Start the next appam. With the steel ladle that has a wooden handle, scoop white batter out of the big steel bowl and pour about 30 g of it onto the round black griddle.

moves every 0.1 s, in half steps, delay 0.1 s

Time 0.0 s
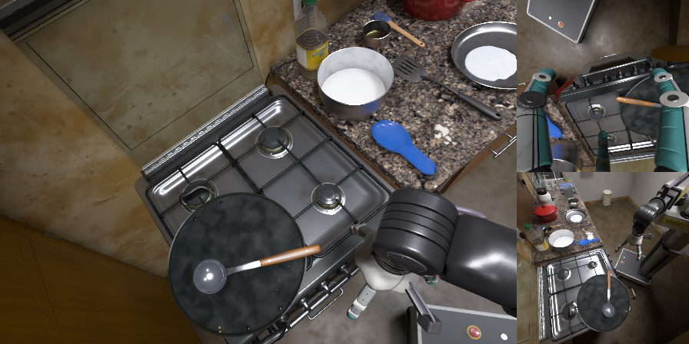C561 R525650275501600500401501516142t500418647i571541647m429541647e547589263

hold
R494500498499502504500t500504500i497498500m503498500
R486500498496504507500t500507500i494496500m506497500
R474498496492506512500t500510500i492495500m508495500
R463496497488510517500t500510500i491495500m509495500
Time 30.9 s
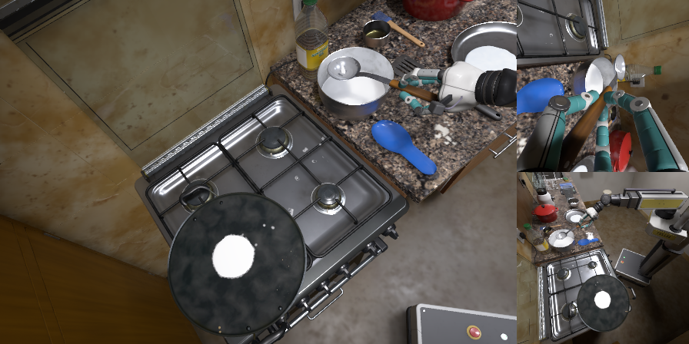C561 R556649371436552556521441578011t500485646i509504646m486507646e604616313

R523498539500510500500
R510498520
hold
hold
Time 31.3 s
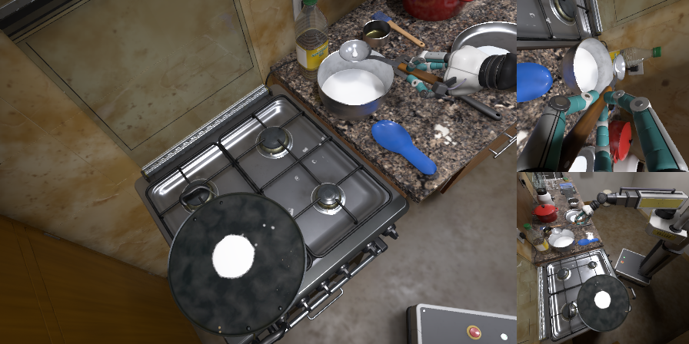C561 R562648381441552561528442576012t500485646i509505646m486507646e606616319

hold
hold
hold
hold
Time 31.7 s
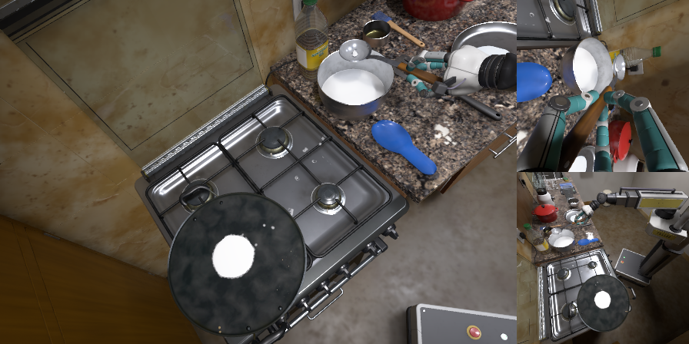C561 R562648381441552562528441576012t500485646i509505646m486507646e606616319

hold
hold
hold
hold
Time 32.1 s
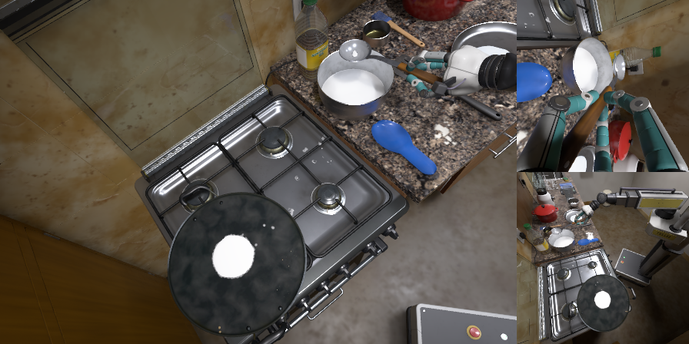C561 R562648381441552562528441576012t500485646i509505646m486507646e606616319

hold
hold
hold
hold
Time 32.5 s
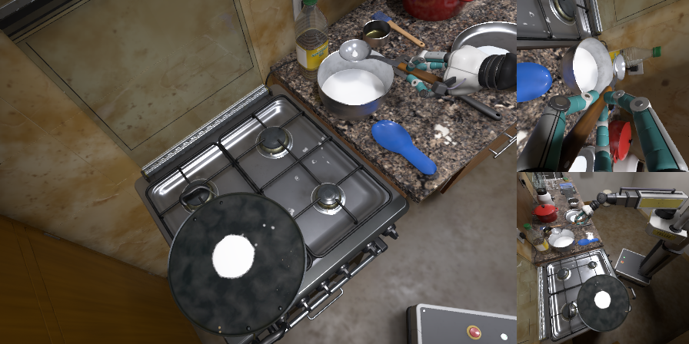C561 R562648381441552561528441576012t500485646i509505646m486507646e606616319

hold
hold
hold
hold
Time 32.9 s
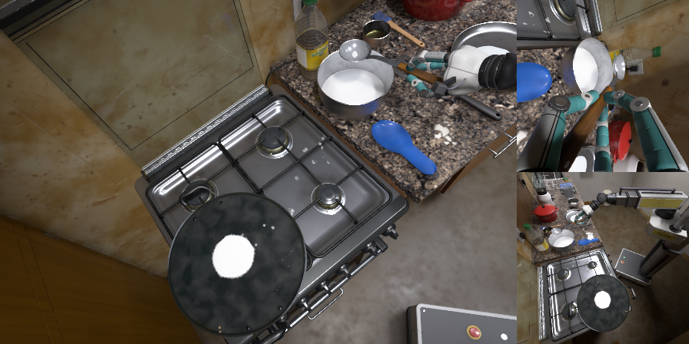C561 R562648381441552561528441576011t500485646i509505646m486507646e606616319

hold
hold
hold
hold
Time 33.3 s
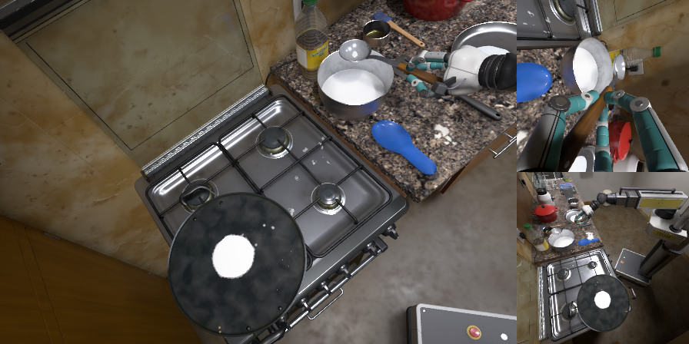C561 R562648381441552561528441576012t500485646i509505646m486507646e606616319

hold
hold
hold
hold
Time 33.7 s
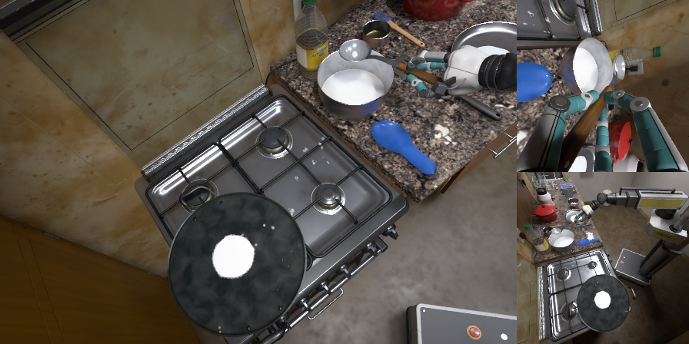C561 R562648381441552561528441576011t500485646i509505646m486507646e606616319

hold
hold
hold
hold
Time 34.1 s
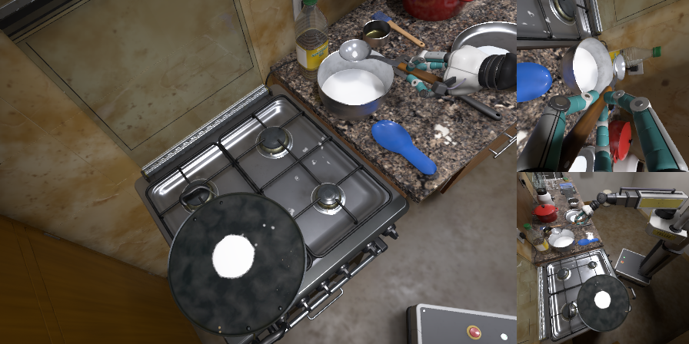C561 R562648381441552561528441576011t500485646i509505646m486507646e606616319

hold
R499510502495498496500
R499522504490498491500
R495534509486498485500
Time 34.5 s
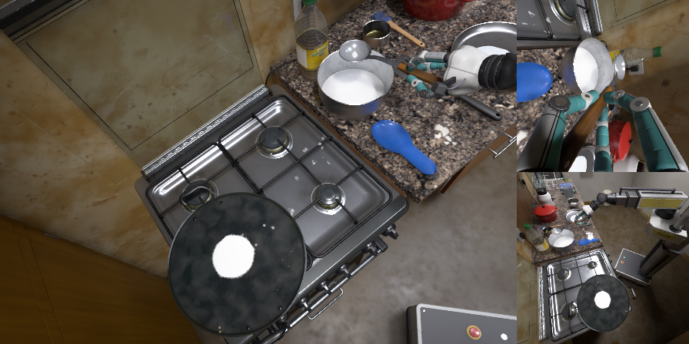C561 R562649381441552561527442576011t500485646i509505646m486507646e606616320

R491540510483498482500
R487546515479498481500
R484546516477500480500
R487540515479500481500
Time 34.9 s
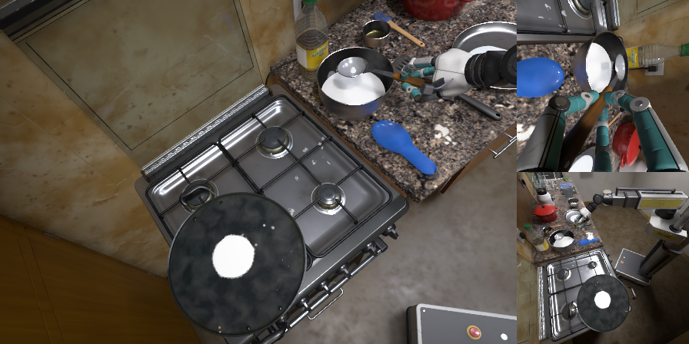C561 R561657383447567553519449584012t500485646i509505646m486507646e601616327

R487532513482500484500
R491524510485500487500
R491518510489500488500
R491516508490500491500
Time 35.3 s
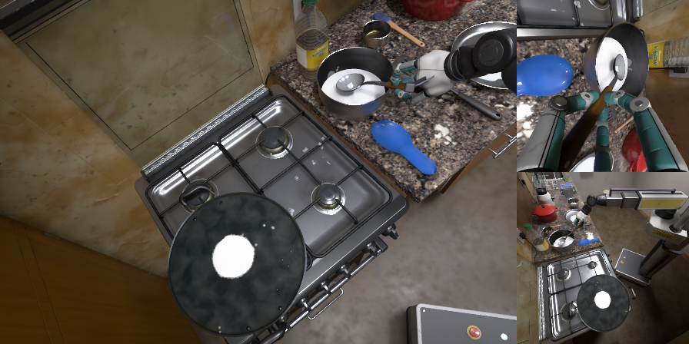C561 R558665386456579543514458590012t500485646i509505646m486507646e594616335

R491514510490500491500
R491514510490500491500
R493512508492500491500
R497510503494500494500
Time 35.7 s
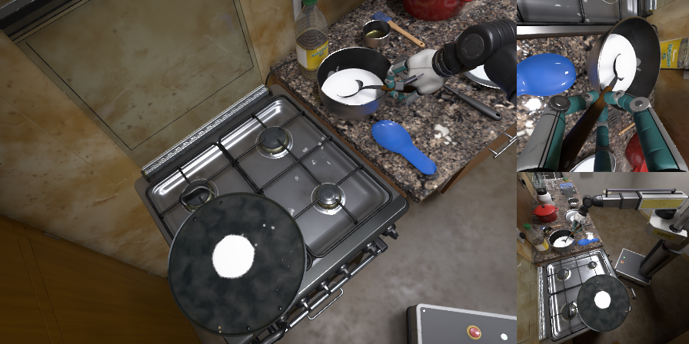C561 R557668388462584538511464593012t500485646i509505646m486507646e589616341

hold
Rt499513493m512489492
hold
hold
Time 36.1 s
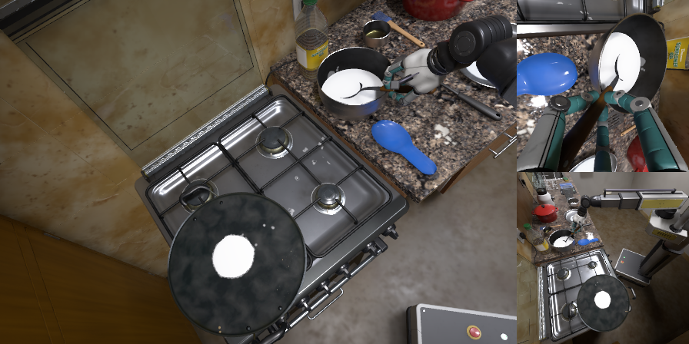C561 R556669388464586535510466593012t500485646i510505646m486507646e587616343

R500500500t499512494i495495497
hold
hold
hold
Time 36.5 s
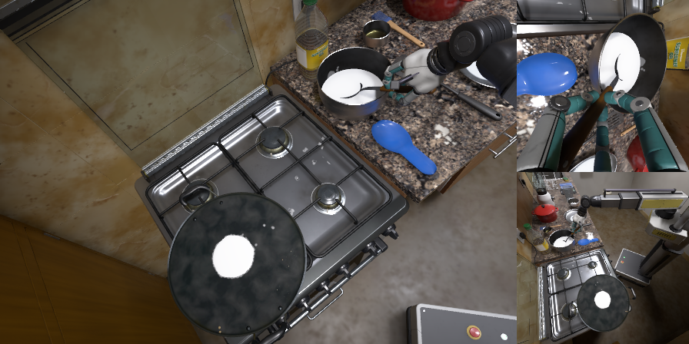C561 R556669388464586535510466593012t500485646i509505646m486507646e587616343

hold
hold
hold
hold
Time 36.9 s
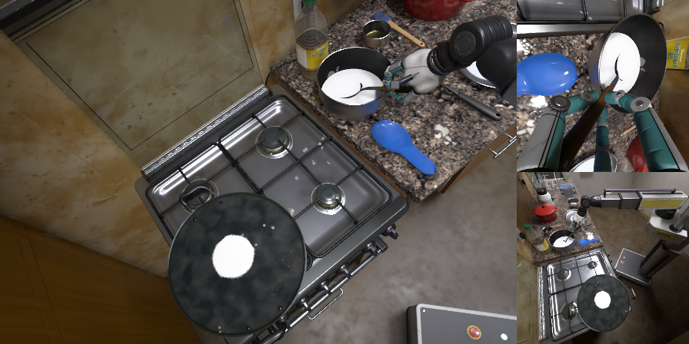C561 R556669388464586535510466593012t500485646i509505646m486507646e587616343

Rt499508496i496496498m509493495
Rt500502499i499499500m503498499
Rt500499500i501500500m499500500
hold
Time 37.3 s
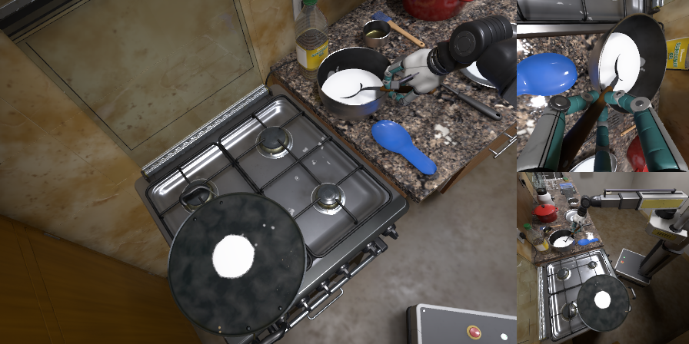C561 R556669388464586535510466593012t500485646i509505646m486507646e587616343

Ri501501500m499500500
Rt500499500i501501500
Rt500497500i503502500m497502500
Rt500492500i510505500m493504500
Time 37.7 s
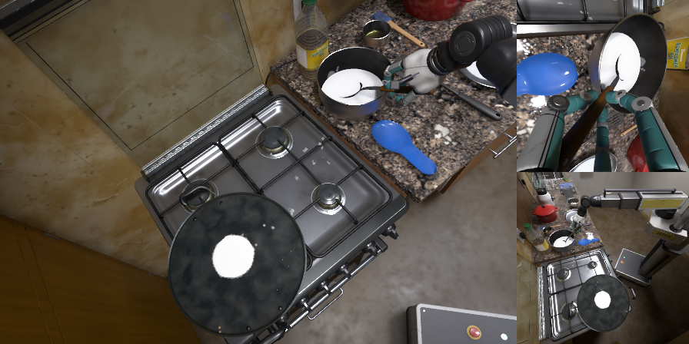C561 R556669388464586535510466593016t500483646i511507646m484508647e587616343

Rt500490500i514507500m491506500
Rt500488500i513508501m490507500
Rt500489500i512507501m490507500
Rm493504500
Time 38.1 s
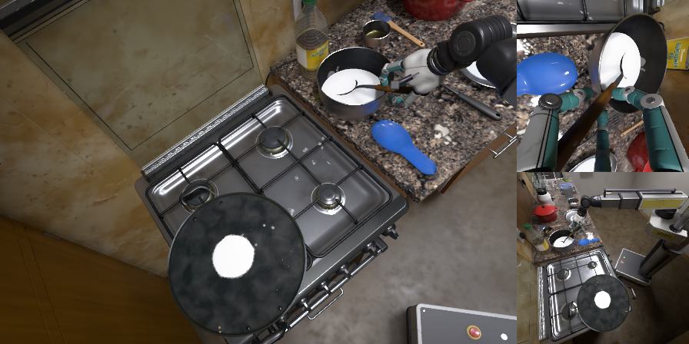C561 R556669388464586535510466594038t500473646i523513646m476513646e587616343

Rm497502500
hold
hold
hold
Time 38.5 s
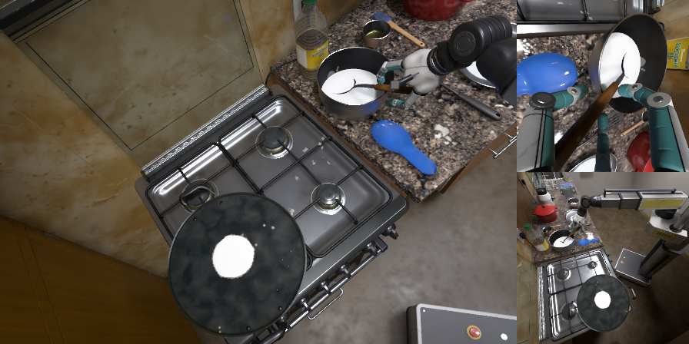C561 R556669388464586535510466594053t500465646i530517647m470517647e587616343

hold
hold
hold
R501500498
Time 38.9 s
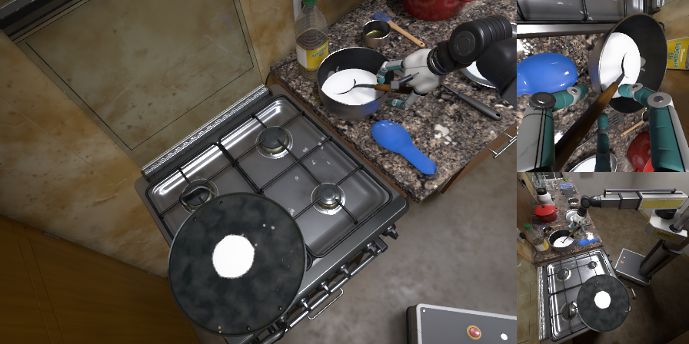C561 R556669388464586535510466594053t500465646i530517647m470517647e587616343

hold
R503498497
R504496495503500503500
R506490494506500506500
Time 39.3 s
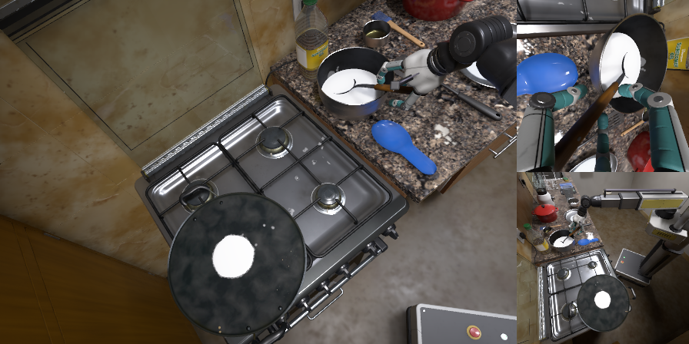C561 R556669388464586535510466594053t500465646i530517647m470517647e587616342

R506484494510500509500
R509474492516500516500
R509464490520500521500
R515454486526500525500
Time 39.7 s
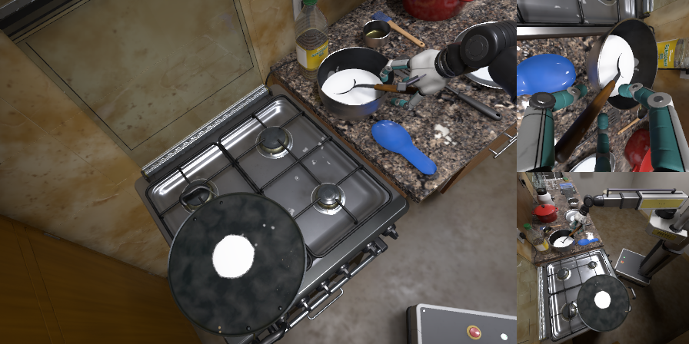C561 R557666387458581541513460591053t500465646i530517647m470517647e592616337

R518444485529500528500
R521438480531500529500
R524438478529500528500
R524442476526500525500
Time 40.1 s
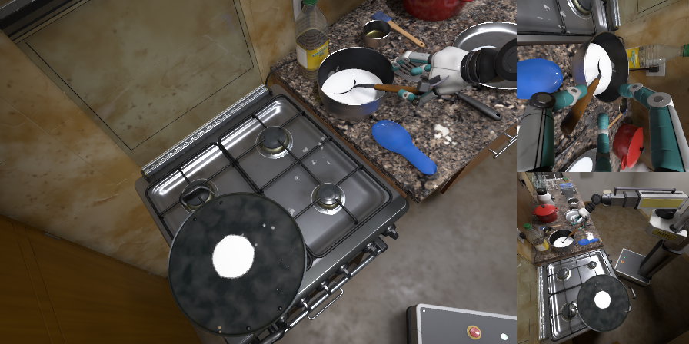C561 R560656384446566553520449584053t500465646i530517647m470517647e602616326

R523448476521500519500
R522458478516500516500
R519470481511500512500
R512482489508500507500
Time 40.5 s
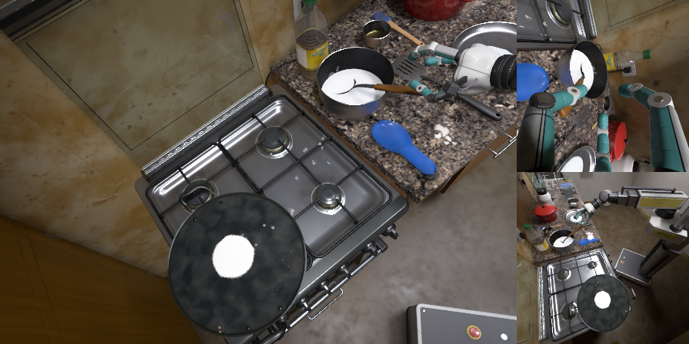C561 R565644379437545563529439574053t500465646i530517647m470517647e610616316

R506490494505500504500
R503496497
hold
hold
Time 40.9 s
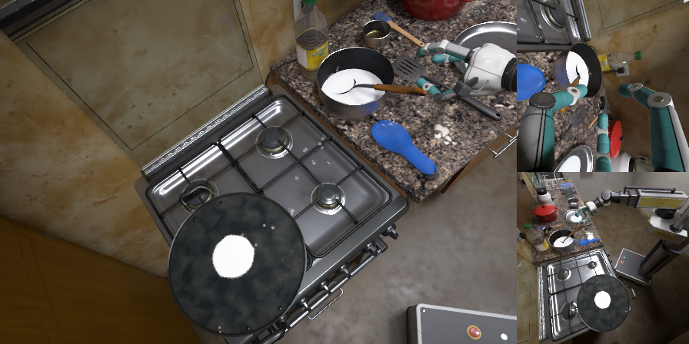C561 R566641377435541564531437571053t500465646i530517647m470517647e613616313

hold
hold
hold
hold
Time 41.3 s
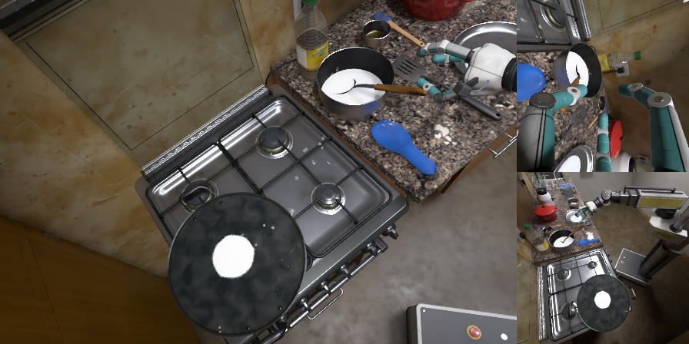C561 R567641377435541565532437571053t500465646i530517647m470517647e613616313

hold
hold
hold
hold
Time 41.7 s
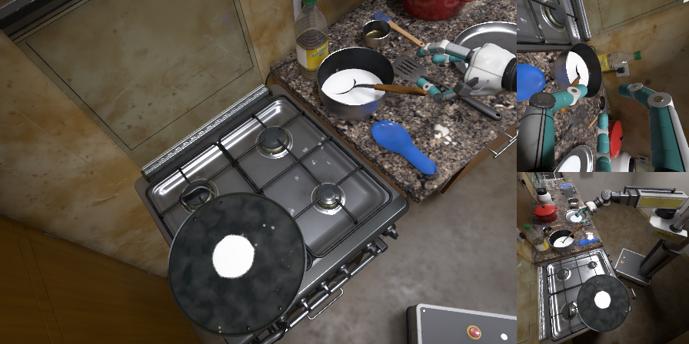C561 R567641377435541564532437571053t500465646i530517647m470517647e613616313

hold
hold
hold
hold
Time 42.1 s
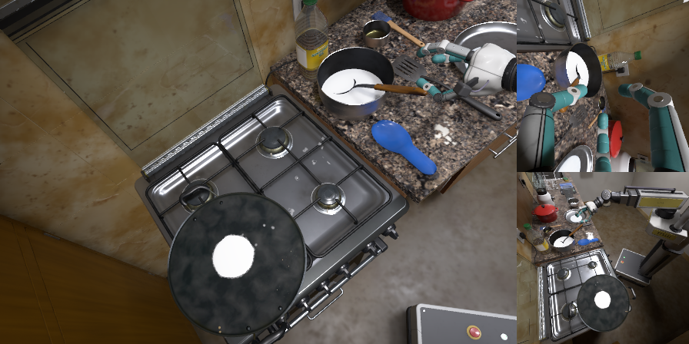C561 R567641377435541564532437571053t500465646i530517647m470517647e613616313

hold
hold
hold
hold
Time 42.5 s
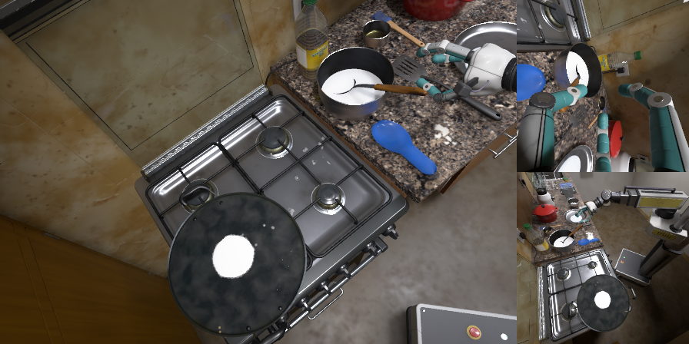C561 R567641377435541564532437571053t500465646i530517647m470517647e613616313

done
